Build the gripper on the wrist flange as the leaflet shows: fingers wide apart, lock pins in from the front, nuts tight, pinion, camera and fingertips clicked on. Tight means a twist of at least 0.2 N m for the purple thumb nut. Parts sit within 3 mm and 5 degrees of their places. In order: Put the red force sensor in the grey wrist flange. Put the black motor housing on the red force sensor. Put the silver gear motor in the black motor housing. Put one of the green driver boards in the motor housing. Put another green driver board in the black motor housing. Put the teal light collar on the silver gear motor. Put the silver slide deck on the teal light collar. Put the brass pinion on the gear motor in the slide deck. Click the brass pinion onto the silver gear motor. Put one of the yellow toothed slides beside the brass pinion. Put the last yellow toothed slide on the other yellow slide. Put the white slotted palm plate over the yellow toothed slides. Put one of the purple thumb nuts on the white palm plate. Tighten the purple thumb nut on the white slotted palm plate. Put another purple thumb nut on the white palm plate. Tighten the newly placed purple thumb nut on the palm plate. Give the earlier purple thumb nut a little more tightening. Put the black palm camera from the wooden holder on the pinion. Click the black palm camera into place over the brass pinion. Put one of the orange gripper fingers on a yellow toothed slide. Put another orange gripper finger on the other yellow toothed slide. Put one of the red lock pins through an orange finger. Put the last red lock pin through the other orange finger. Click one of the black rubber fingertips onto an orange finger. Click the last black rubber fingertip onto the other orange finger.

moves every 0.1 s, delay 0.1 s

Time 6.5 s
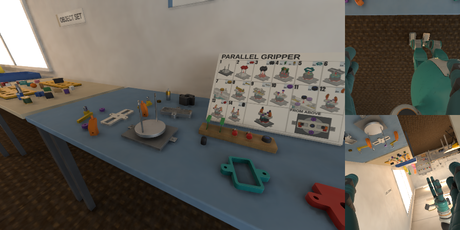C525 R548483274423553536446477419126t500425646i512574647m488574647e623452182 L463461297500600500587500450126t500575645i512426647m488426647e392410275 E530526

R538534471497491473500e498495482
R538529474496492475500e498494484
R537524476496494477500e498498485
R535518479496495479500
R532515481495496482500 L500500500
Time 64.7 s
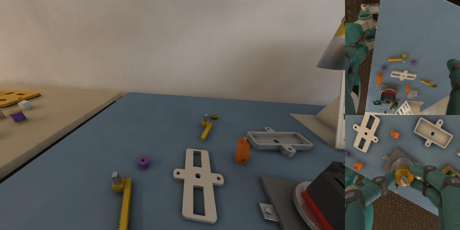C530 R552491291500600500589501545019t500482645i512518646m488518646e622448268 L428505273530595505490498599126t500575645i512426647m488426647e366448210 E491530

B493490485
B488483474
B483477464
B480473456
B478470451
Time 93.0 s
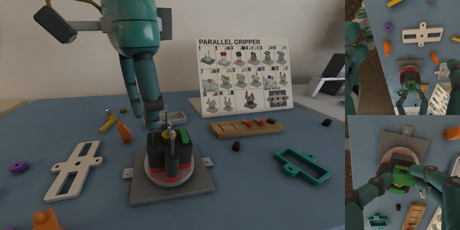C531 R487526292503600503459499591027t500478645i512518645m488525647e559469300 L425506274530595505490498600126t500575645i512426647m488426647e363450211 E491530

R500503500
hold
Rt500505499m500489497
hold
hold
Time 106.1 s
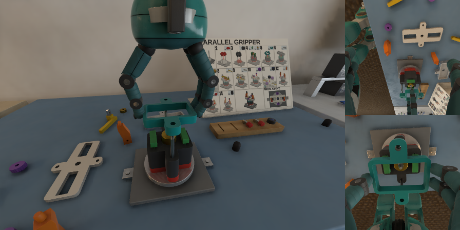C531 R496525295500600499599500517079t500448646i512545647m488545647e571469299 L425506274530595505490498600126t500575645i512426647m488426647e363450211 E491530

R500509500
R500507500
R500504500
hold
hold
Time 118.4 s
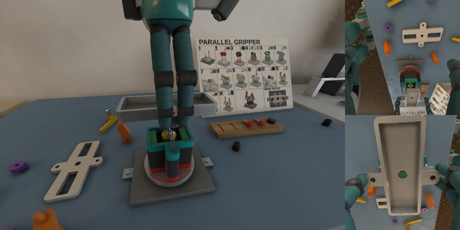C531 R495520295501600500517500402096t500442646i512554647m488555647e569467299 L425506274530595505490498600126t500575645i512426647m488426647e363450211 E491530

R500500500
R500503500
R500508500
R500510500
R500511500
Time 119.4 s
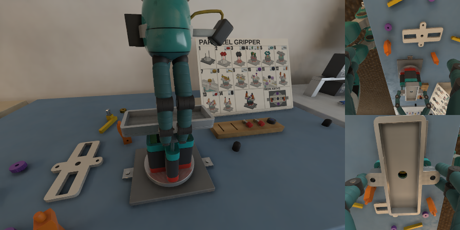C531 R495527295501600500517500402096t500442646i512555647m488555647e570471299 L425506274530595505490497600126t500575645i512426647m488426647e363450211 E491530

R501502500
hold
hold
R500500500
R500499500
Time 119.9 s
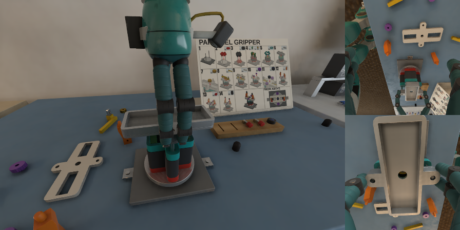C530 R495527295501600500517500402096t500442646i512554647m488555647e570471299 L425507274530595505490498600126t500575645i512426647m488426647e363450211 E491530

R500498500
R500498500
R500498500500501500500
hold
R500499500500500500500
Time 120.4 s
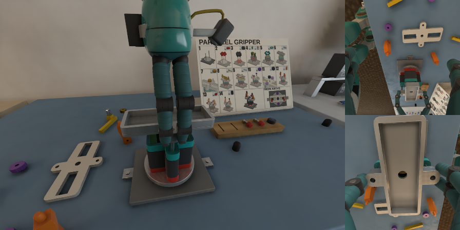C531 R495526295501600500517500401096t500442646i512554647m488555647e570471299 L425506274530595505490497600126t500575645i512426647m488426647e363450211 E491530

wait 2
R500501500
R500502500
R500502500499500500500
R500502500
hold
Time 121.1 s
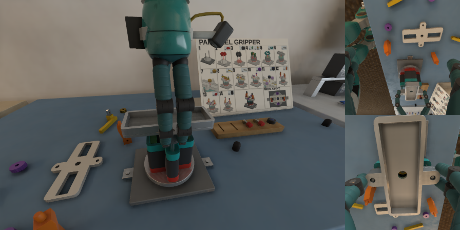C531 R495527295501600499517499401096t500442646i512554647m488555647e570472299 L425506274530595505490498600126t500575645i512426647m488426647e363450211 E491530

hold
hold
R501506500
R501512500
R500513500
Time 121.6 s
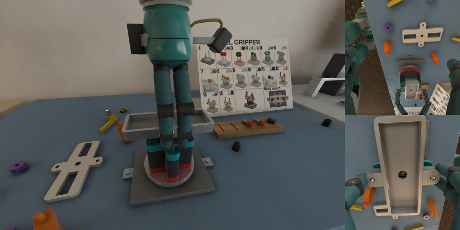C531 R495530295501600499517499401096t500442646i512554647m488555647e570473299 L425506274530595505490498600126t500575645i512426647m488426647e363450211 E491530

R500508500
R500504500
hold
R500500500
hold
Rt500510501i500492501m500492501
Rt500503500i500497500m500497500
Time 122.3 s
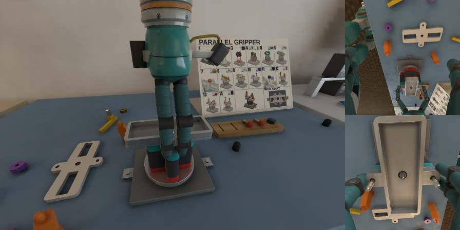C531 R495533295501600499517499401099t500440645i512556647m488556647e570475299 L425506274530595505490498600126t500575645i512426647m488426647e363450211 E491530

Rt500499500i500501500m500501500
Rt500498500i500502500m500502500
Rt500497500i500503500m500503500
Rt500497500i500503500m500503500
Rt500498500i500503500
hold
Rt500501500m500501500
R500496500e500494501
R500491500
R500484500t500501500
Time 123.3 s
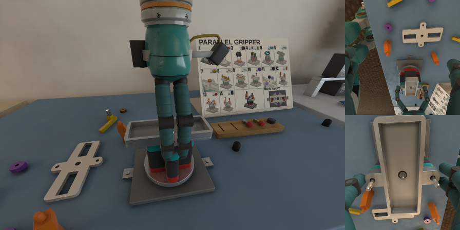C531 R495532295501600499517499401104t500438645i512559647m488560647e570473299 L425506274530595505490498600126t500575645i512426647m488426647e363450211 E491530

R500480500
R500478500
R500480500501500500500
R500488500
hold
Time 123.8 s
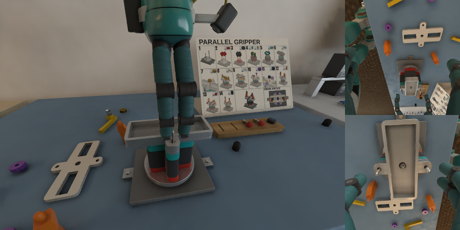C531 R495521295501600500517500401104t500438645i512559647m488560647e570467299 L425506274530595505490497600126t500575645i512426647m488426647e363450211 E491530

hold
R500500500
R501499500500499500500t500505500i500496500m500496500
R508492500500497500500t500512500i500488500m500488500
R517485500500494500500t500512500
R527479500500492500500i500488500m500488500
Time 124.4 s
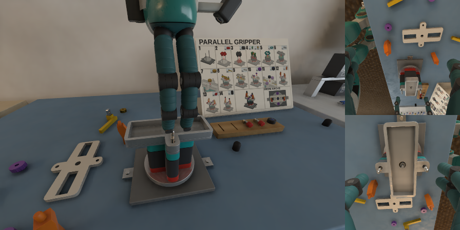C531 R498518295501600500520500402089t500446646i512552647m488553647e574465299 L425506274530595505490498600126t500575645i512426647m488426647e363450211 E491530

R535477499499489500500t500505500i500488500m500488500
R541480499499488500500t500504500i500488500m500488500
R544485499500488500500t500506500i500488500m500488500
R546489500500488500500t500508500i500488500m500488500
R546493500500488499500t500509500i500495500m500495500
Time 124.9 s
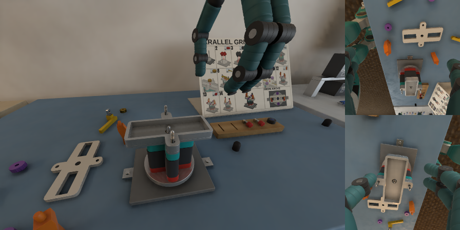C531 R519508295500600500540500408063t500455646i512535647m488535647e596460291 L425506274530595505490498600126t500575645i512426647m488426647e363450211 E491530

R546497499499489499500t500511500i500495500m500495500
R546499499499489500500t500512500i500497500m500497500
R543500499500489500500t500502499i500495499m500495499
R538500500500490499500t500502500i500498500m500498500
R529500500500493499500t500503500i500498500m500498500
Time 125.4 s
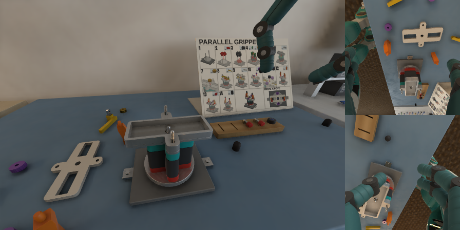C531 R543507294500600499558499419043t500467645i512528646m488528646e617457275 L425506274530595505490497600126t500575645i512426647m488426647e363450211 E491530

R520500500500495500500t500509499i500495499m500495499
R511500500500497500500t500501500i500499500m500499500
Rt500500501i500502500m500502500
Rt500498501
hold
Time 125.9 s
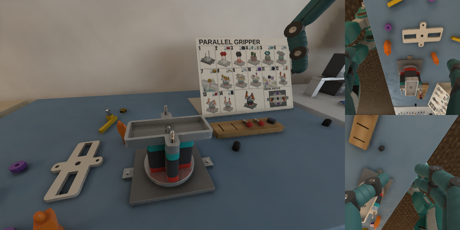C530 R551507294500600499564499423039t500471646i512527646m488527646e621455270 L425506274530595505490498600126t500575645i512426647m488426647e363450211 E491530

hold
hold
B501500504
B505500516
B511499533
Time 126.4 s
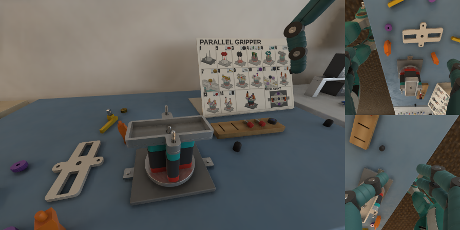C530 R549507295500600499565499424040t500471646i512528646m488528646e620455272 L424506273530595506489497599126t500575645i512426647m488426647e363450210 E491530

B516499548
B519499559
B521499565
B521499566
B519499562
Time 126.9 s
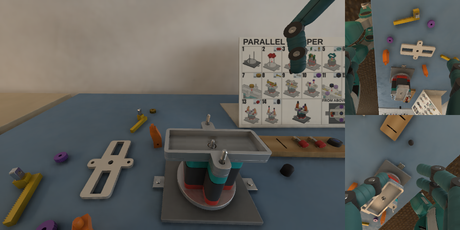C530 R548506299500600499567499425040t500471646i512528646m488528646e619455277 L424505274530595507486497599126t500575645i512426647m488426647e365449208 E491530

B516499552
B512499538
B507499522
hold
hold
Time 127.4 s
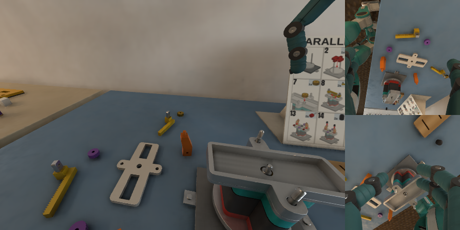C530 R556509297500600499564499423040t500471646i512528646m488528646e626457272 L431508277530595505490498600126t500575645i512426647m488426647e369452214 E491530

hold
hold
hold
R494505509500498500500
R487511518500496500500
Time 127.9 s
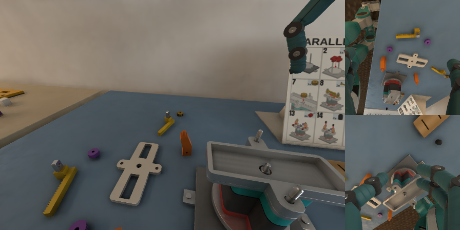C530 R555510298500600499564499423040t500471646i512528646m488528646e626458274 L431508277530595505491497600126t500575645i512426647m488426647e369452214 E491530

R479517527500494500500
R475520534500492500500
R473522537500491500500
R473522537501491500500
R473522537501491500500
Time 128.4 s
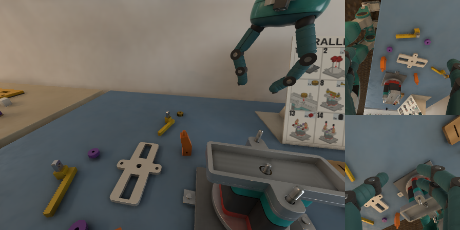C530 R542521316500600498575499434040t500471646i512528646m488528646e611469288 L431508277530595505491498600126t500575645i512426647m488426647e369452214 E491530

R473522537501491500500
R473522537501491500500
R473522537501491500500
R473522537501492500500
R473522537501492500500
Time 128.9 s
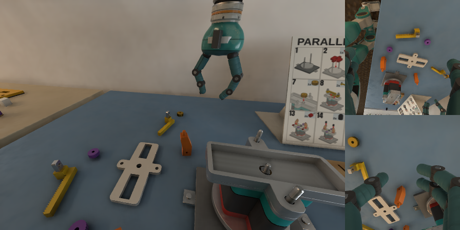C530 R527533336501600498585498447040t500471646i512528646m488528646e591477298 L431508277530595505491498600126t500575645i512426647m488426647e369452214 E491530

R473521538501491500500
R473521537502491500500
R475520534502492501500
R478518531501493501500
R483513524501494500500
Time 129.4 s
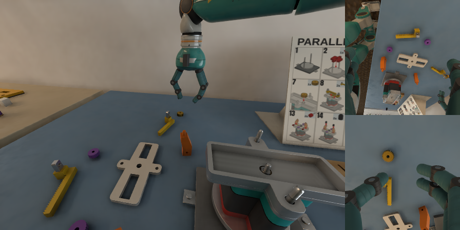C530 R513544354500600498592499460040t500471646i512528646m488528646e565481302 L431508277530595505491498600126t500575645i512426647m488426647e369452214 E491530

R488509517501496500500
R494505510
hold
R500500501501500500500
R500500500
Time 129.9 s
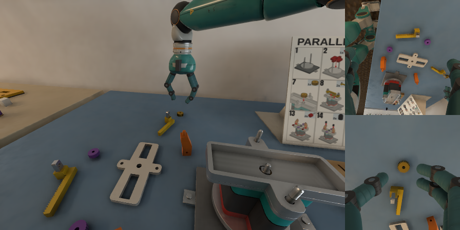C530 R510547359501600499593499464040t500471646i512528646m488528646e556481301 L431508277530595505491497600126t500575645i512426647m488426647e369452214 E491530

R500501500
R500508498
R499516497
R498521496
R498521497
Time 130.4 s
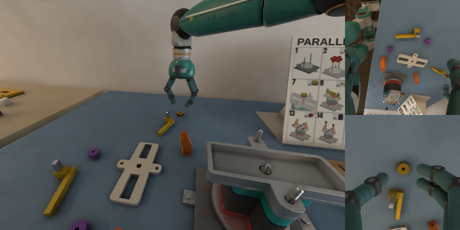C530 R510552358501600499593499464040t500471646i512528646m488528646e556484301 L431508277530595505491498600126t500575645i512426647m488426647e369452214 E491530

R499520497
R500517499
R500513500
R500509500
R500504500
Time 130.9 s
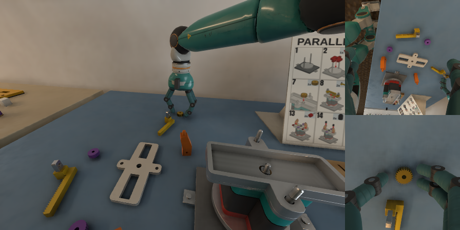C530 R509561357500600499593499464040t500471646i512528646m488528646e554488299 L431508277530595505491498600126t500575645i512426647m488426647e369452214 E491530

R500501500
hold
Rt500505500i500496500m500496500
hold
Rt500506500i500496500m500495500
Rt500506500i500496500m500496500
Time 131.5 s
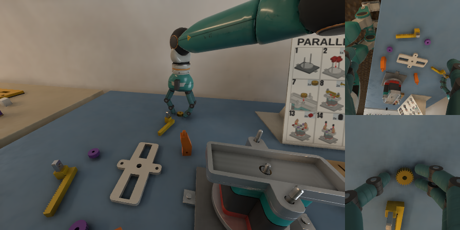C530 R509561357500600499593500464033t500475646i512525646m488524646e554488300 L431508277530595505491498600126t500575645i512426647m488426647e369452214 E491530

Rt500506500i500496500m500496500
Rt500506499i500496500m500496500
Rt500506499i500496500m500496500
Rt500505500i500496500m500496500
Rt500504500i500496500m500496500
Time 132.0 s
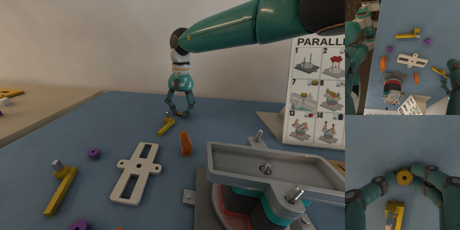C530 R509561357500600499593499464020t500482645i512520646m488519646e554488300 L431508277530595505491498600126t500575645i512426647m488426647e369452214 E491530

Rt500504500i500496500m500496500
Rt500500501i500496500m500501500
Rt500501500i500499500m500499500
Rt500504498i500498499m500497499
Rt500508497i500495498m500494498
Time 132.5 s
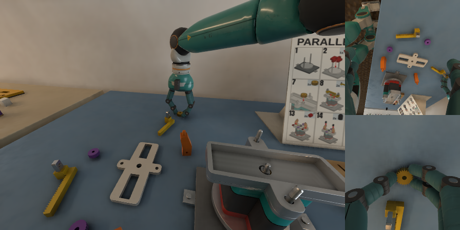C530 R509561357500600499593500464016t500484646i512517647m488518647e554488300 L431508277530595505491498600126t500575645i512426647m488426647e369452214 E491530

Rt500509497i500494498m500493498
Rt500508497
Ri500494498
R500499500
R500497500
R500492500
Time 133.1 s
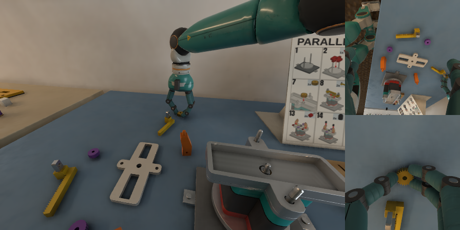C530 R509560357501600499593499464014t500485645i512516646m488517646e554488300 L431508277530595505491498600126t500575645i512426647m488426647e369452214 E491530

R500488500
R500485500
R500484500
R500487500
R500492500
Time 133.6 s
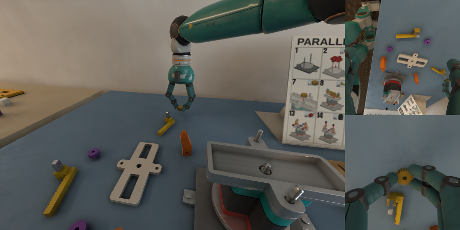C530 R509553357501600499593499464014t500485645i512516646m488517646e557484301 L431508277530595505491497600126t500575645i512426647m488426647e369452214 E491530

hold
hold
hold
hold
R506494491500499500500
R513488482500498500500
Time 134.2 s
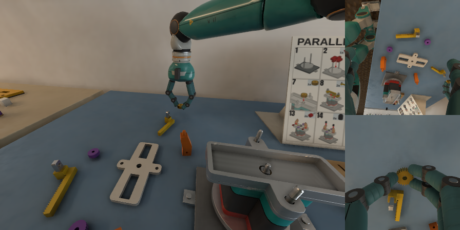C530 R510551356501600499593499464014t500485645i512516646m488517646e560484301 L431508277530595505491498600126t500575645i512426647m488426647e369452214 E491530

R521481474500497500500
R524477467500496500500
R527475463499495500500
R527475463499495500500
R527475464499495500500
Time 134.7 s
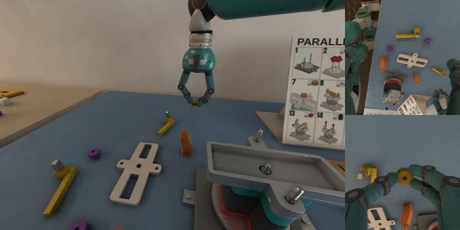C530 R523539339501600500596499472014t500485645i512516646m488517646e587478299 L431508277530595505491497600126t500575645i512426647m488426647e369452214 E491530

R526475464499496500500
R526474464499496500500
R526474464498495500500
R527475464498495500500
R527475464499496500500
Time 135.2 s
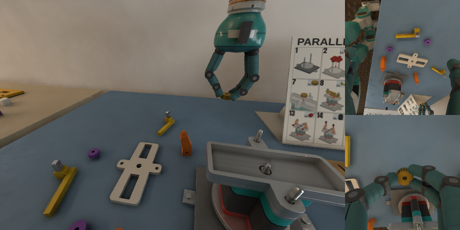C530 R536527321501600500598499479014t500485645i512516646m488517646e603472293 L431508277530595505491498600126t500575645i512426647m488426647e369452214 E491530

R527474464499496500500
R526474465499495500500
R524477467499495500500
R521479471499496500500
R516484478499497500500
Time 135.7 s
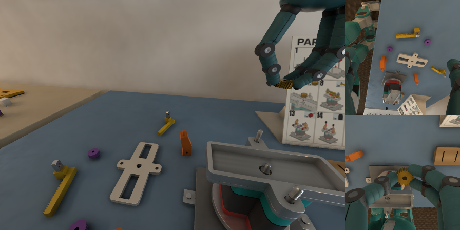C530 R552512301500600500599500488014t500485645i512516646m488517646e622461277 L431508277530595505491498600126t500575645i512426647m488426647e369452214 E491530

R512488484
R506494492499499500500
R502498498
hold
hold
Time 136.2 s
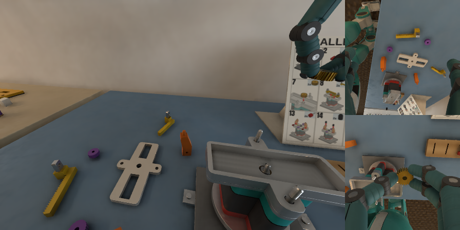C530 R555509297500600500599500490014t500485645i512516646m488517646e626458273 L431508277530595505491498600126t500575645i512426647m488426647e369452214 E491530

B499500499
B497500490
B492501475
B487502459
B483503445
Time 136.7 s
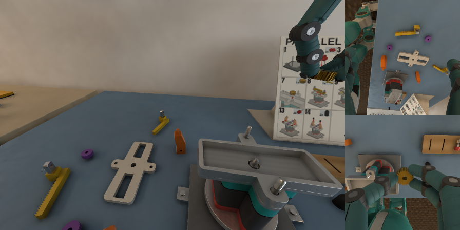C530 R559507295500600499599500486014t500485645i512516646m488517646e629456269 L435506280530595504494498600126t500575645i512426647m488426647e370450218 E491530

B480503437
B479503434
B481503437
B483503444
B487502457
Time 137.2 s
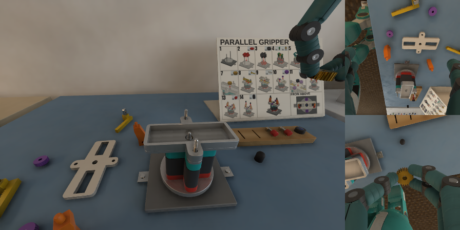C531 R554506291500600500599500485014t500485645i512516646m488517646e623455264 L429505277530595504496498600126t500575645i512426647m488426647e364449218 E491530

B492501473
B497501489
hold
R499500501
hold
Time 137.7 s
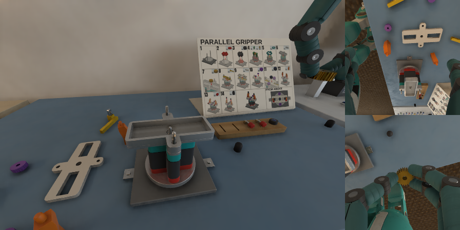C531 R549507295500600499600500490014t500485645i512516646m488517646e620456271 L425506274530595505490498599126t500575645i512426647m488426647e363450211 E491530

hold
hold
hold
R498500500
R489500500500499500500
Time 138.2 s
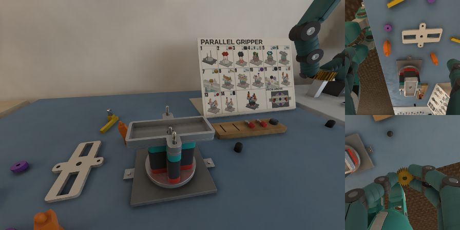C531 R549507294500600499599500490014t500485645i512516646m488517646e620456271 L425506274530595505490498600126t500575645i512426647m488426647e363450211 E491530

R477500500500497500500
R465500500500495499500
R456500500500494499500
R452501500500494499500
R451503500500494500500
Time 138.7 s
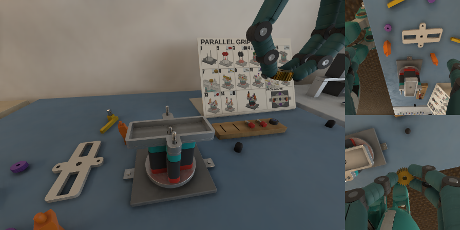C531 R529507294502600499600498499014t500485645i512516646m488517646e602461287 L425506274530595505490498600126t500575645i512426647m488426647e363450211 E491530

R453507500500495500500
R454512500500495500500
R456518500500494500500
R460523500500494500500
R466526500500494500500e467512508
